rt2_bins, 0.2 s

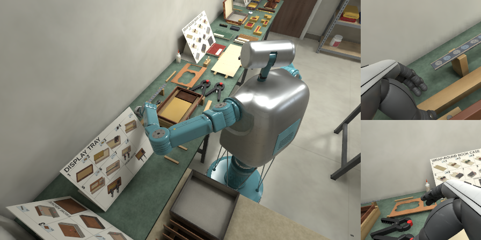R 409 -314 210, 7 83 -55, 99 2 16, 96, tips 15 -12 123, 21 106 124, 4 106 125. L 535 437 37, 11 -24 -97, -91 -42 0, 38, tips 15 -20 124, 24 -73 126, 6 -74 125. Base. Camera -281 761 1011, 52 -39 -76, -59 -80 1

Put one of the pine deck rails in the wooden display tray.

0 128 128 128 128 128 128 0 128 128 128 128 128 128 128 128 128 129 127 122 128 128 128 154 128 128 128 128 128 128 128 128 128 128 128 128
